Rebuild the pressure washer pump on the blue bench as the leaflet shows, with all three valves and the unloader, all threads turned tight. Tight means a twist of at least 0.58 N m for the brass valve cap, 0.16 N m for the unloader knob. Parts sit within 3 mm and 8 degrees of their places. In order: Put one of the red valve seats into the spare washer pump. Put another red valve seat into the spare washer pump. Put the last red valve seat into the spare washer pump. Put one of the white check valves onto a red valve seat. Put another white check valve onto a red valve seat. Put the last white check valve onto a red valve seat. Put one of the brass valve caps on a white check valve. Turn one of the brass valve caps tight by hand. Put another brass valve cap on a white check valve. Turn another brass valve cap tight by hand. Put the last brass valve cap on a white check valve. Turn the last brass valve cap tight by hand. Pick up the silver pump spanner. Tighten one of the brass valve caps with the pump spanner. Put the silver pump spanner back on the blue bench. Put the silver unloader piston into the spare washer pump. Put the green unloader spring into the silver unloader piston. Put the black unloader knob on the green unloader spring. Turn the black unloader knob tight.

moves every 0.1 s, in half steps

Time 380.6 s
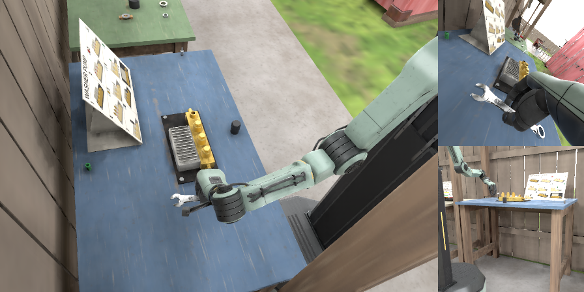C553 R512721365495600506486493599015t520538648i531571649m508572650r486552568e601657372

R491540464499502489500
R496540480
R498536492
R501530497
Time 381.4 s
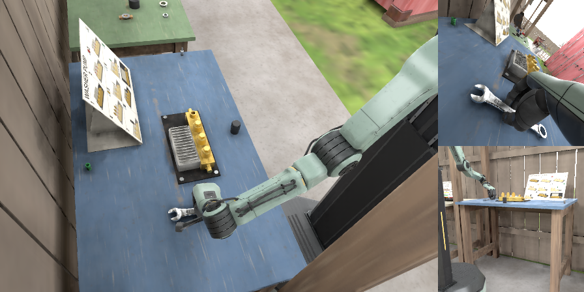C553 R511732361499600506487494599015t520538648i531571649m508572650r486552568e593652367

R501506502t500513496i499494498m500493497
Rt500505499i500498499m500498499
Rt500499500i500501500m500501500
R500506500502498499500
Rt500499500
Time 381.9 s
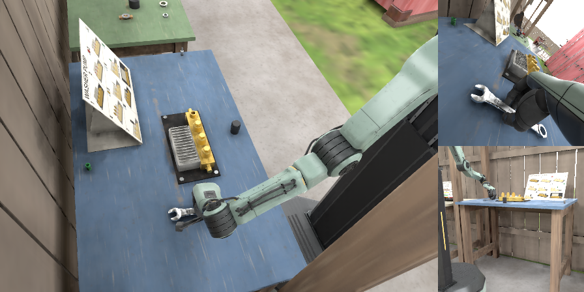C553 R511732361499600505486495599018t520537648i531573650m508574650r486552568e593652367

Rt500498500i500500499m500500499
R503496501t500495500i500503500m500503500
R503482501t500492500i500507500m500507500r500499503
R500462500t500494501r500499506
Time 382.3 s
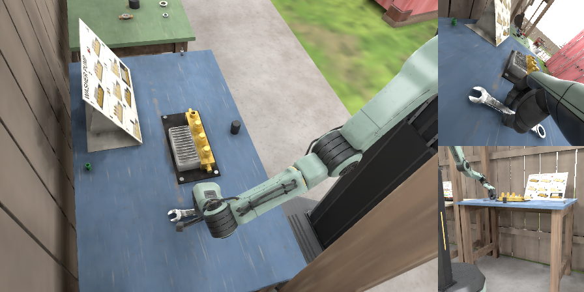C553 R511731361499600506486494599024t520533648i531576649m508577650r486551568e594652367

R500450500500502500500t500498500i500504500r500499506
R500454500t500501500r500499506
R500464500t500501500r500499505
R500480500i500501500r501498505
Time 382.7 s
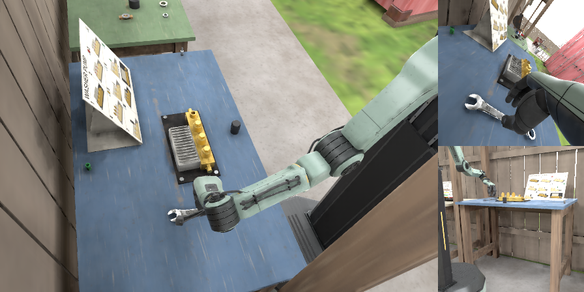C553 R511721361499600505487494599030t520531648i531580649m508581650r486550576e595654368

hold
hold
hold
Rt500496501i499507502m500496498
Rt499482503i496521504m498481484
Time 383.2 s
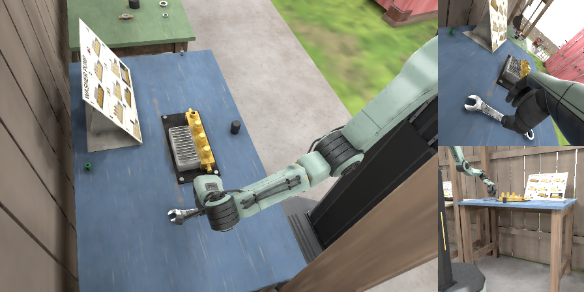C553 R511720361499600506487494599031t520531649i531581649m508581649r487548579e595654368

Rt500471502i495533502m499475464
Rt500463498i492531498m500479452
Ri493523495m502491460
Rt500485496i494511496m501497481
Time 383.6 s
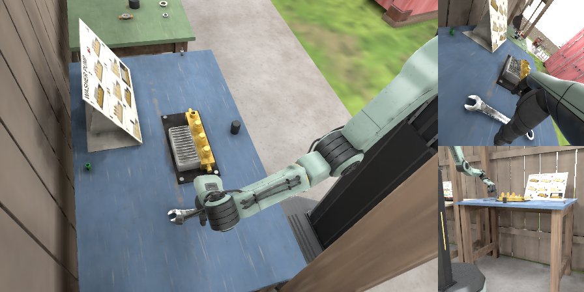C553 R511720361499600506487494599075t519493649i523620650m507552598r487548579e595654368

Rt500494498m500499493
Rm500500497
Rt500499500m500501497
hold
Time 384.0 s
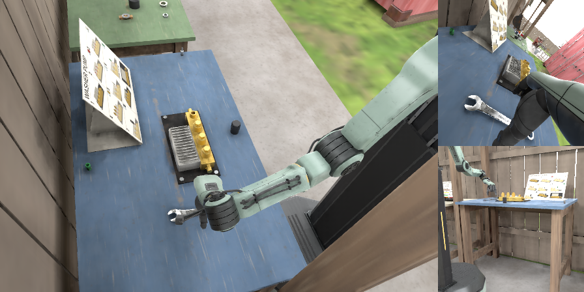C553 R511720361499600506487494599081t519487647i520621650m508552590r487548579e595654368

R499498507t500509501i500497500
R502494520499502503500t500513501i500494500
R504490537499502507500t500514501i500492500
R504484553500502512500t500511500i500493499
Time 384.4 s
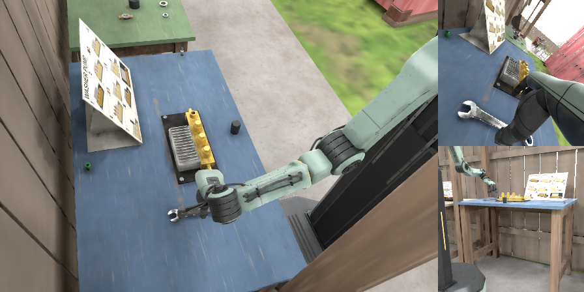C553 R511719367496600505488494599062t520501649i520612650m508553590r487548579e598655371

R506480570500504516500t500511500i500493499
R508476585499506519500t500509498i500492500
R509472595500506521500t500510492i500491496
R509470600501506522500t501511484i500490490
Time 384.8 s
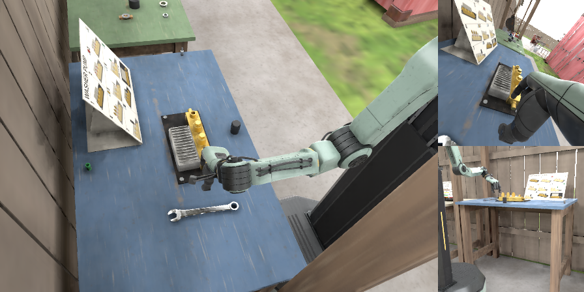C553 R512713383484599505492494599046t520513646i520602649m508553590r487548579e609662380

R509472600501506522500t502510483i501490485
R507474601502506520500t502506488i502491485
R507474601504508516500t501506495i502491491
R507476601506508515500t501506498i502491496
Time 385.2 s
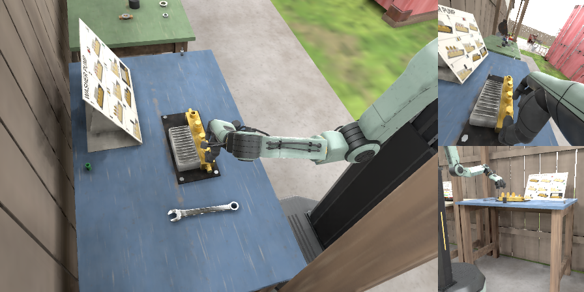C553 R513707406470595506498493600028t522524629i522588631m508553590r487548579e619665388

R506478602505508513500t500506500i501492499
R506476602506508511500t500507500
R505478600507508508500t500499499i501497498m500500499r500500499
R503478601506508506500t500498500i500499500m500499500r499500500
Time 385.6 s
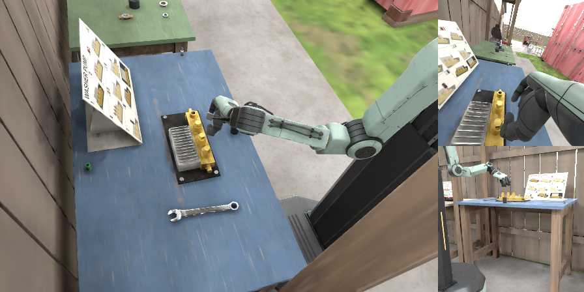C553 R514701431463592511504490599018t522529628i523580630m508553589r487548579e624666392

R503480601506508503500t501500500m500500501
R504480603508510502500t500503500m500500501r500500501
R504480603507510501500t500502500i500499500
R503480601506508499500t500506498i501493497m500500497r500501498
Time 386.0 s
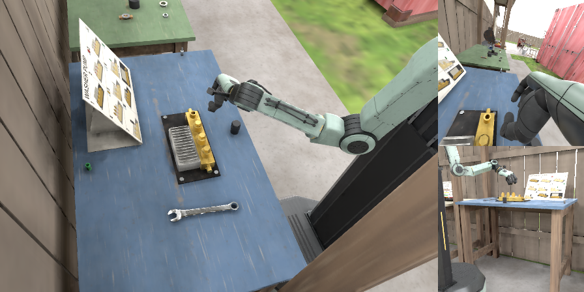C553 R515697451462591517510486599016t522531629i523580630m508552590r487548580e621665396

R503482601506508499500t500501500i500499500m500500499r500501500
R502482604504508500500t500501501i500502501
R502484604504508500500t500499501r500500501
R502484604503508501500m500500501
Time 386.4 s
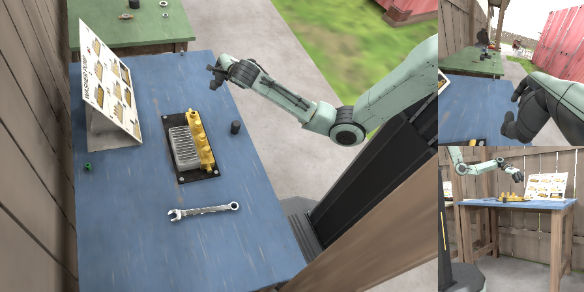C553 R516693474464591521515483597014t522533629i523580631m508552589r487549580e615664402

R505486605503508501500
R505486605500506500500
R503488605498504501500
R501488606496504502500
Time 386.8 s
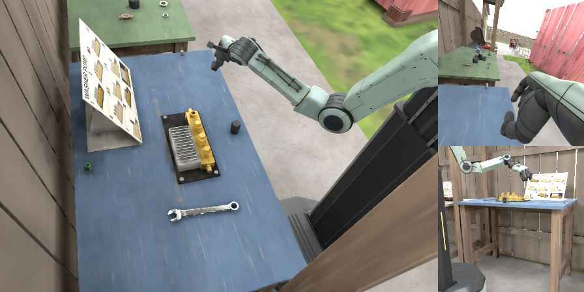C553 R518690500464591522520485597015t522533629i523580631m508552590r486549580e609660411

R503490605495504503500
R504490607495504503500
R503492605493504504500
R505492605493502504500
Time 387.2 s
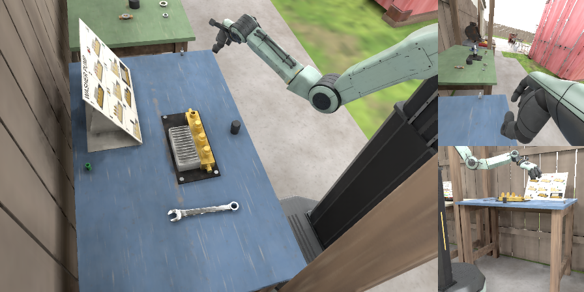C553 R518688523463591518522490597015t522533629i523580631m508552590r486549580e602654425

R505494596493502504500
R502498583495502503500
R501506561496502502500
R500514534
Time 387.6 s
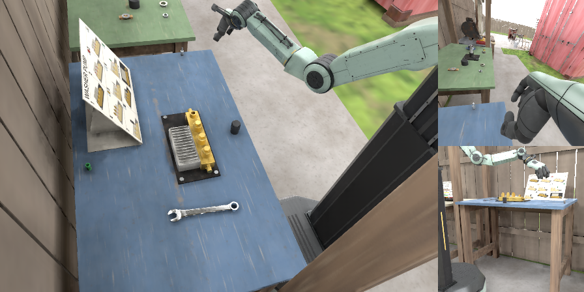C553 R519689539461591514523495597015t522533629i523580631m508552590r486549580e597646438

R501514513
R499508503500500500500
hold
hold
hold
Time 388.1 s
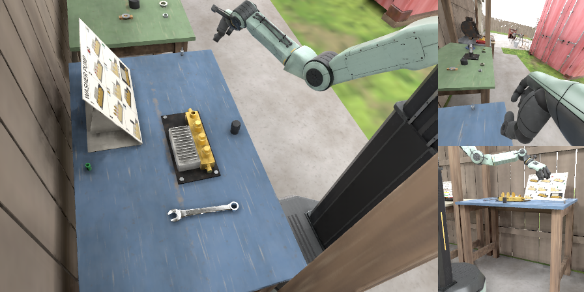C553 R519691540461591514523495597015t522533629i523580631m508552590r486549580e597645439

B499500498
B497500491
B495500480
R504498503 B492500470
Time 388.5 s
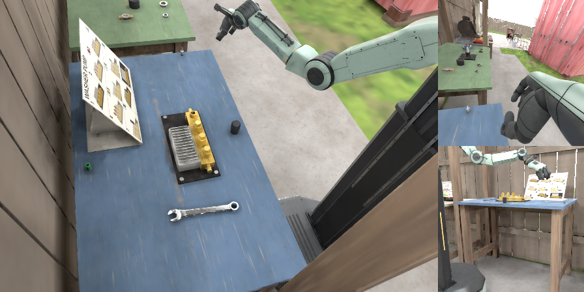C553 R524691544462591515526495596015t522533629i523580631m508552590r486549579e599645441

B489500462
R504500503 B486501454
B485501448
R504498500 B483501443
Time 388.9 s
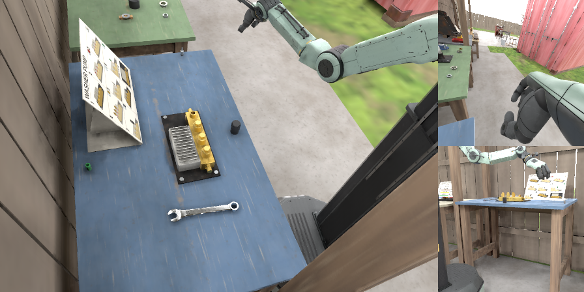C553 R552691564464591520539495592015t522533629i523580631m508552590r486549580e611645450

R502498499 B482501440
B482501437
B482501437
B482501439
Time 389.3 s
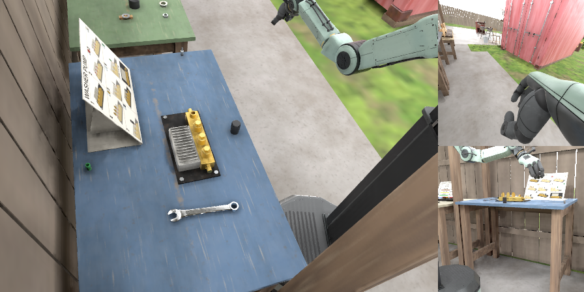C553 R588691581468591526554495584015t522533629i523580631m508552590r486549579e630645460

B483501443
B484501447
B486501453
B489501461
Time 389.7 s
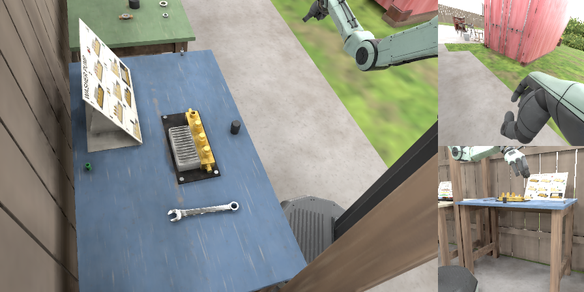C553 R631691593473591531569495573015t522533629i523580631m508552590r486549579e648645466

R497500499 B491500469
B494500478
R495500498 B497500488
R495500498 B502500497
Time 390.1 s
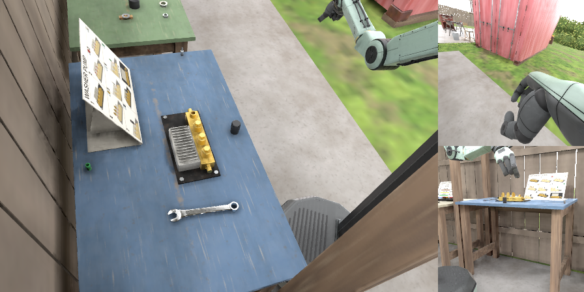C553 R647691595475591533573495568015t522533629i523580631m508552590r486549580e655645467

B511500500
B522500500
B533500499
B542500499
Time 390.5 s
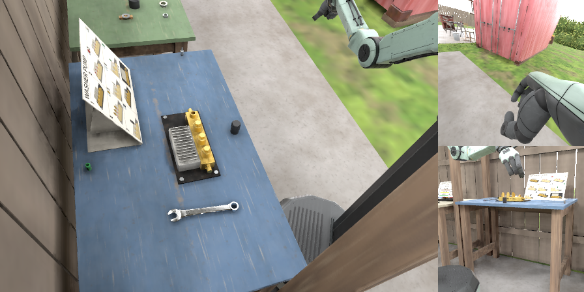C553 R641690596475591533573495568015t522533629i523580631m508552590r486549579e646645470

B549500498
B554500498
B557500499
B556500499
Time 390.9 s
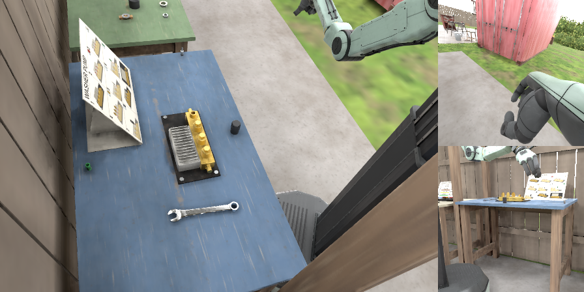C553 R616691604476591533574495567015t522533629i523580631m508552590r486549579e624645476

B553500499
B547500500
B540500500
B530500500
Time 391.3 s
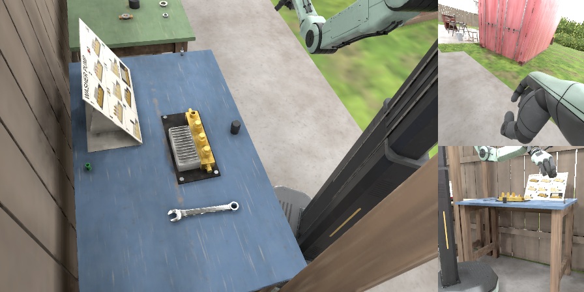C553 R596691610476591533574495567015t522533629i523580631m508552590r486549579e604645482

R504498498501500502500 B519500500
hold
B501500506
B500500515
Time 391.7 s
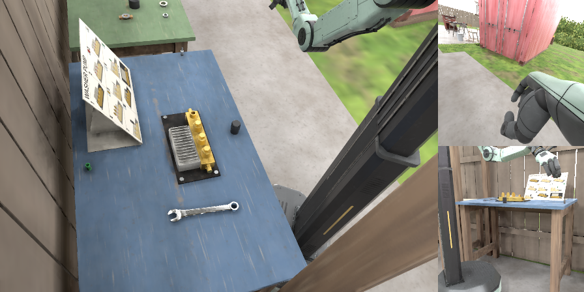C553 R591691611475591533574495567015t522533629i523580631m508552590r486549579e599645483

R502498499 B500500526
R493500499 B500500535
B500500544
B500500551
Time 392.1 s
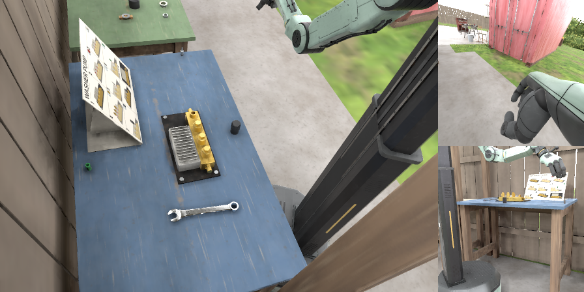C553 R575691607472591531568495573015t522533629i523580631m508552590r486549579e592645480

B500500556
R501498497 B500500560
B499500562
B499500563
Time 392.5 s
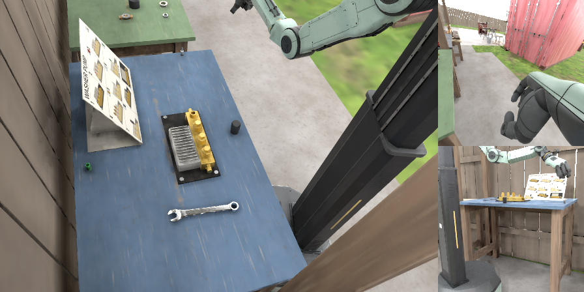C553 R542691595467591526554495584015t522533629i523580631m508552590r486549579e581645472

B500500563
B500500560
B500500555
B500500549
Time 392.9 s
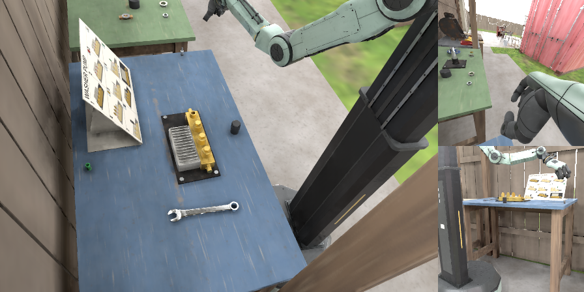C553 R507691573463591519536495593015t522533629i523580631m508552590r486549579e571645463

R501500502 B500500543
B500500534
B500500524
R503498501 B500500514
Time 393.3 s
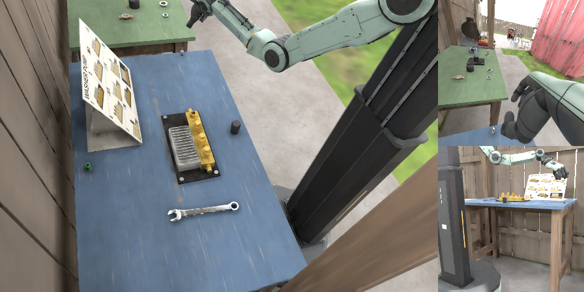C553 R491691560461591515526495596015t522533629i523580631m508552590r486549579e567645456

R504498503
hold
hold
R500500500
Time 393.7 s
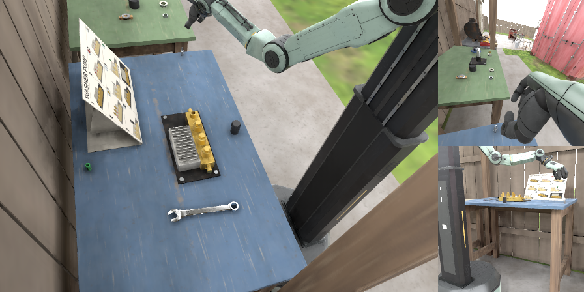C553 R489691558461591514524495597015t522533629i523580631m508552590r486549579e566645456

hold
hold
R500502500
R500510500e500510500
R500522500e500524500
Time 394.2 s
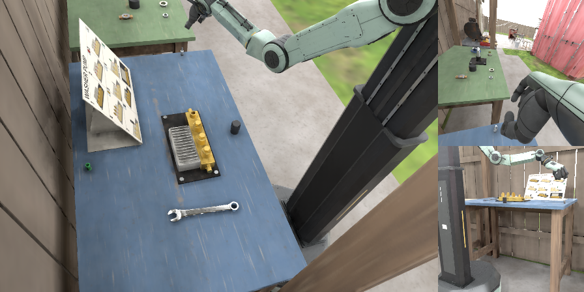C553 R489692558461591514524495597015t522533629i523580631m508552590r486549579e566646456

R500536500e500536500
R500546500e500542500
R500552500e500544500
R500548500e500544500
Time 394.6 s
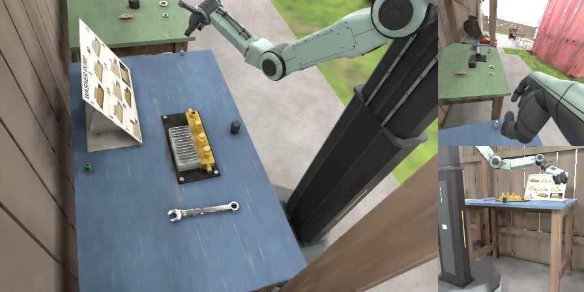C553 R489702558461591514524495597015t522533629i523580631m508552590r486549580e566654456

R500542500e500544500
R499542498e500544500
R501544497e500542500
R502540499e500540500
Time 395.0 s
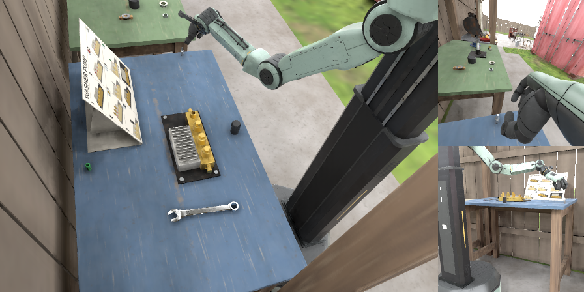C553 R489711558461591514524495597015t522533629i523580631m508552590r486549579e566664456

R500538500e500540500
R500538500e500540500
R500538500e500540500
R500532500e500540500
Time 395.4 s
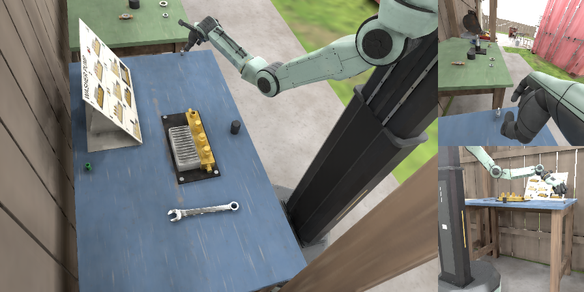C553 R489720558461591514524495597015t522533629i523580631m508552590r486549579e566673456

R500522500e500534500
hold
hold
hold
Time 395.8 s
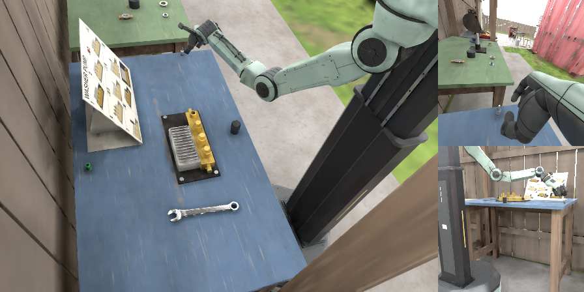C553 R489723558461591514524495597015t522533629i523580631m508552590r486549579e566677456

hold
hold
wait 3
R496504502
R489510506
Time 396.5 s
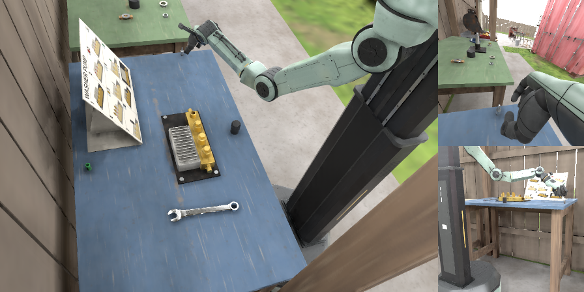C553 R489723558461591514524495597015t522533629i523580631m508552590r486549579e566677456

R484516509
R481520511
R478528510
R478532510
